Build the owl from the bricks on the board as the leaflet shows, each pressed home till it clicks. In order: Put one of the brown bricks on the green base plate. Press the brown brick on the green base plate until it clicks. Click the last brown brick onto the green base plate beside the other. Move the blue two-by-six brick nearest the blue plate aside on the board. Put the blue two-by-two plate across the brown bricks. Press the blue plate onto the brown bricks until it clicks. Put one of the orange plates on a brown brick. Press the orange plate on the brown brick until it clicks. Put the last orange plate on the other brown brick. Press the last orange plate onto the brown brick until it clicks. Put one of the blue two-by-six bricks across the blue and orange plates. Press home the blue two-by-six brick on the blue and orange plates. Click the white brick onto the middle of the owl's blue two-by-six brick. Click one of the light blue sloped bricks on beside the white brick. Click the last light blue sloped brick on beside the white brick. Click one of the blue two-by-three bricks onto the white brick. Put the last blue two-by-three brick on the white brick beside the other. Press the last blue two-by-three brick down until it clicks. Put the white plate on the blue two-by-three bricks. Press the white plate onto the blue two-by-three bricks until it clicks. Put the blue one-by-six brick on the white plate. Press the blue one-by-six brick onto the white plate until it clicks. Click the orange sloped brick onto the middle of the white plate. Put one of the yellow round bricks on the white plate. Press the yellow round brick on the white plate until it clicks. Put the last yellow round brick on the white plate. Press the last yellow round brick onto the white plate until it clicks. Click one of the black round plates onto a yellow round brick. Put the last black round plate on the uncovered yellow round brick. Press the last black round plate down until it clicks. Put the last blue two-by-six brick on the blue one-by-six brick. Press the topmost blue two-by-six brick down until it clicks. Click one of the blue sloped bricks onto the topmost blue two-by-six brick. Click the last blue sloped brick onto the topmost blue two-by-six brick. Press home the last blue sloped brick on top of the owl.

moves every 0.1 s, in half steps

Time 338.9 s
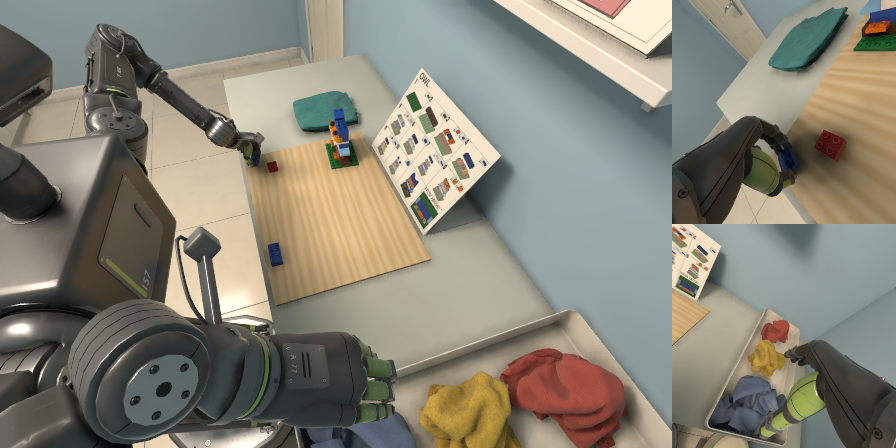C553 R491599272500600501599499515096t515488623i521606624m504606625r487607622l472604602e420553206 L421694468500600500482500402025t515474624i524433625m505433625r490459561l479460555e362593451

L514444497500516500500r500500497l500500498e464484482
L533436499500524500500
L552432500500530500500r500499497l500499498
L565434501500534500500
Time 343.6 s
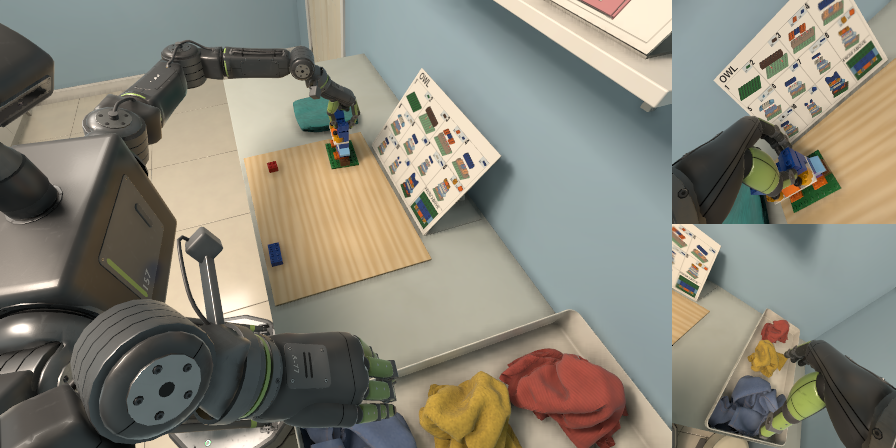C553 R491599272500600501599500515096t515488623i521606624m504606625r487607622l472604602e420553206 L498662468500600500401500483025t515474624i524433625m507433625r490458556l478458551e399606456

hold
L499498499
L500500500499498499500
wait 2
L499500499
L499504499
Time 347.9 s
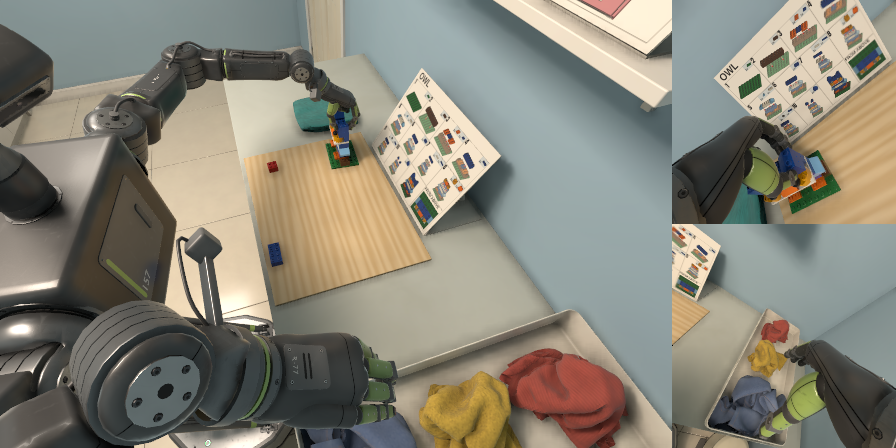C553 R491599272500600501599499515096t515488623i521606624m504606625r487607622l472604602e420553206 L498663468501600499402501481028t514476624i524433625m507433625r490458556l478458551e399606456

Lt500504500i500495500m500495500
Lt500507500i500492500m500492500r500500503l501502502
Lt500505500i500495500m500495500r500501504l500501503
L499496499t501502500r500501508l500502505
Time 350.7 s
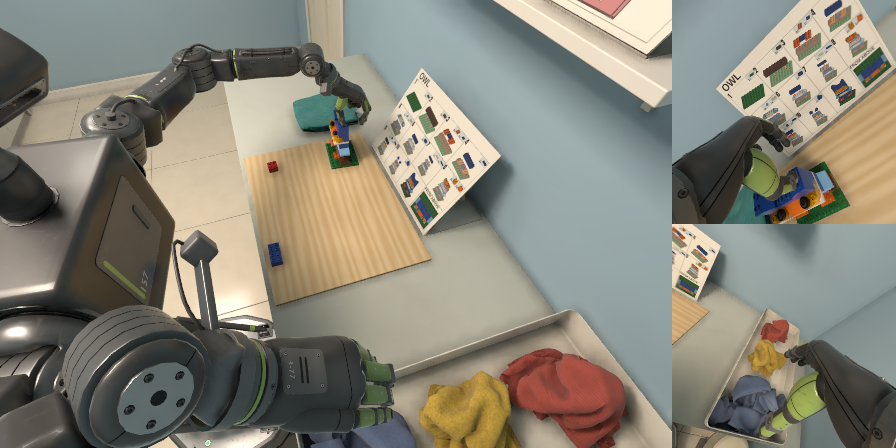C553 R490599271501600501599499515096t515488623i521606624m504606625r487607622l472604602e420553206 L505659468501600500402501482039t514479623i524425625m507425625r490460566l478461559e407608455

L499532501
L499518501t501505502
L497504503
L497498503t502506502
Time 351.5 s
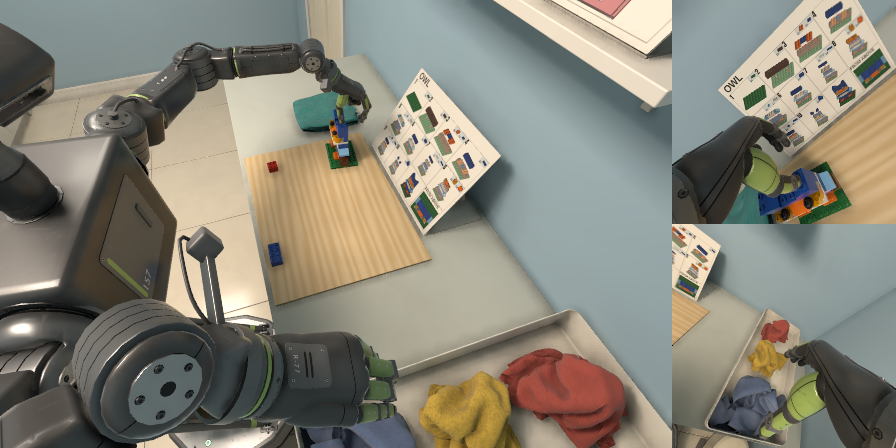C553 R491599272500600501599500515096t515488623i521606624m504606625r487607622l472604602e420553206 L505656469500600500402500483044t516484626i524425625m507425625r490460566l478461559e406607455

Lt500498499
Lt499497499
hold
L497494500t500505499i500494500m499494500
L496480499t500509500i500490500m499491500
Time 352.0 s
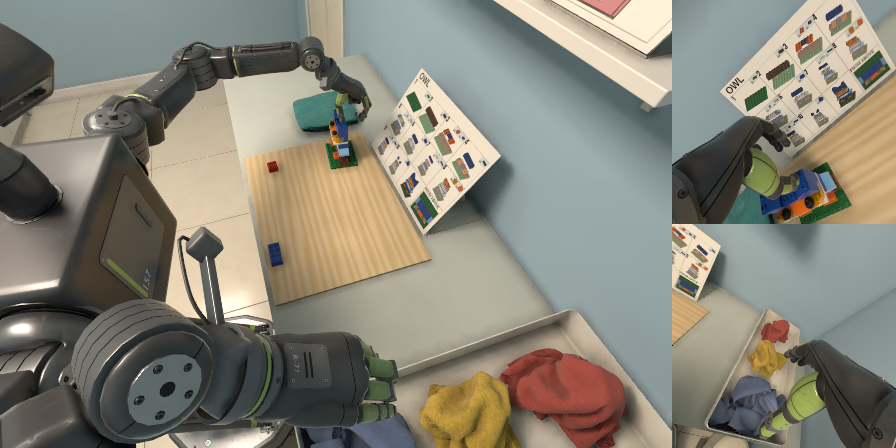C553 R491599272500600501599500515096t515488623i521606624m504606625r487607622l472604602e420553206 L505656469500600500402500483042t515482625i524425625m507425625r490460566l478461559e406607455

L493464498m500492500
L476446495i500496500
L458436491
L437436489
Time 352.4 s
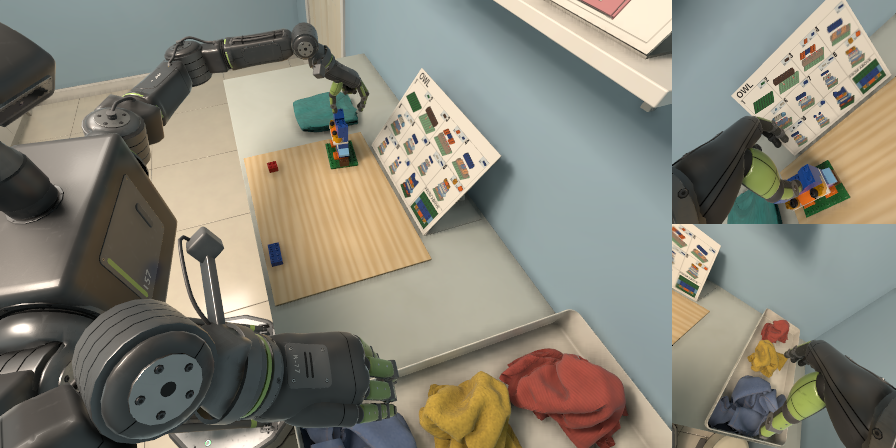C553 R491599272500600501599500515096t515488623i521606624m504606625r487607622l472604602e420553206 L500645468500600501402500483059t515491625i524416625m507416625r490460566l478461559e401604456

L421446487
L421462487
L434478489
L452492491
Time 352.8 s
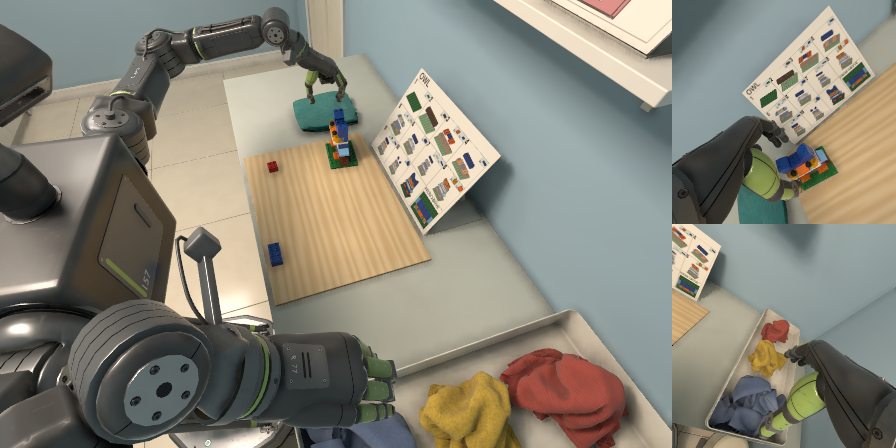C553 R491599272500600501599499515096t515488623i521606624m504606625r487607622l472604602e420553206 L484637466501600501402501482060t515491625i524416625m507416625r490460566l478461559e386599457

L470500492
L485502495
hold
hold
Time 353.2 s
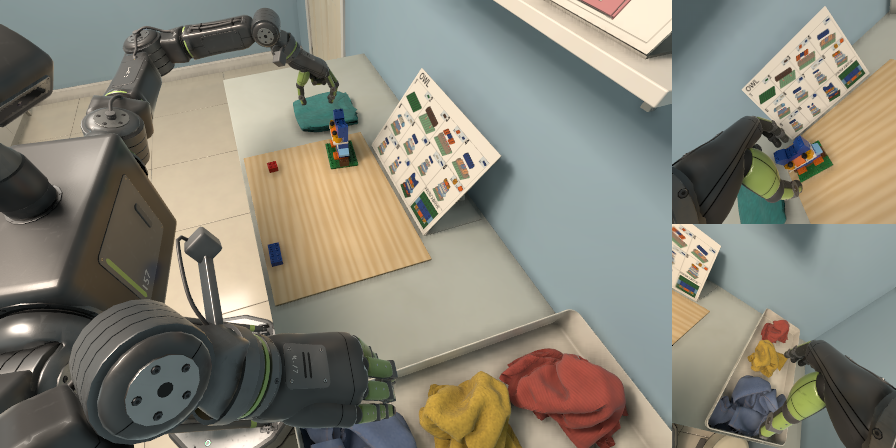C553 R491599272500600501599499515096t515488623i521606624m504606625r487607622l472604602e420553206 L480637465500600500402500483060t515491625i524416625m507416625r490460566l478461559e381598456

hold
hold
hold
hold
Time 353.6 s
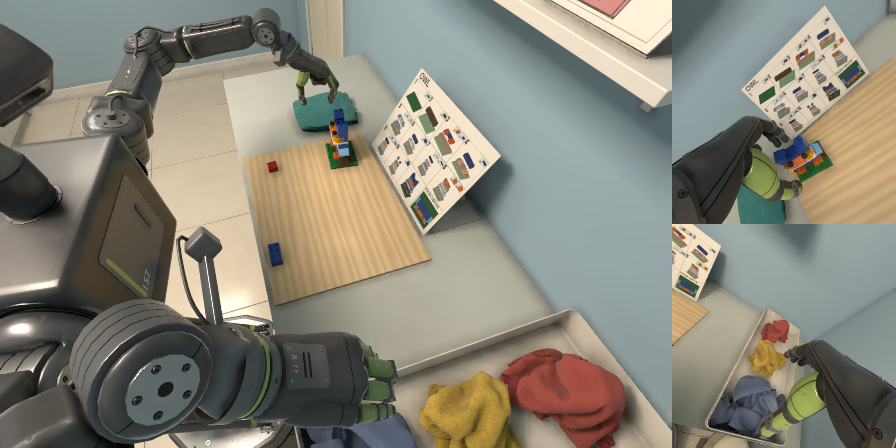C553 R491599272500600501599499515096t515488623i521606624m504606625r487607622l472604602e420553206 L480637465500600500402500483060t515491625i524416625m507416625r490460566l478461559e381598456

L500498500
hold
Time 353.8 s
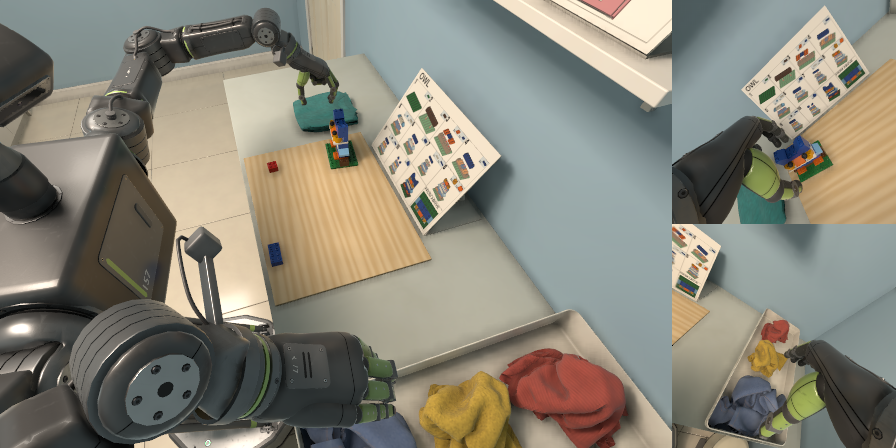C553 R491599272500600501599499515096t515488623i521606624m504606625r487607622l472604602e420553206 L480637465500600500402500483060t515491625i524416625m507416625r490460566l478461559e381598456

hold
hold
hold
hold
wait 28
done
